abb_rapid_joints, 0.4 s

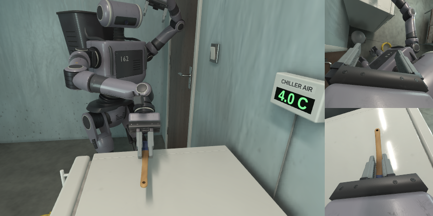R joints 80 40 -85 59 -144 68 78, 671 -473 89, 51 -56 -65, -74 -67 0, 20. L joints 140 34 -68 92 -44 93 42, 269 69 515, 19 -54 -82, -70 -66 28, 94. Torso joints 365. Camera 992 -841 405, -55 76 -34, 81 59 2
T_ROB_R: MoveAbsJ [79.8,40.2,-84.9,58.7,-144.0,68.5,78.2], vmax, fine, tool0;
T_ROB_R: g_MoveTo 20.4;
T_ROB_L: MoveAbsJ [140.0,33.6,-68.2,92.1,-43.6,93.4,42.3], vmax, fine, tool0;
T_ROB_L: g_MoveTo 94.0;
Set_torso [364.8];

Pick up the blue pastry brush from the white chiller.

T_ROB_R: MoveAbsJ [83.8,50.7,-82.6,82.7,-139.5,70.4,69.4], vmax, fine, tool0;
T_ROB_R: g_MoveTo 0.1;
